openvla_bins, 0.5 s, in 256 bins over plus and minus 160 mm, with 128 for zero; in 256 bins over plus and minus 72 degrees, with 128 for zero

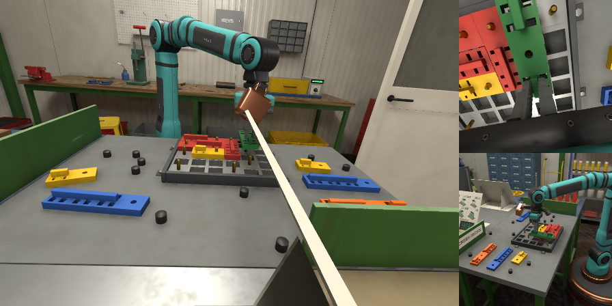R 63 -56 662, -7 92 40, 100 5 6, 11. Camera 303, 7 -92 -39

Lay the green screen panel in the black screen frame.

127 137 132 130 126 133 1
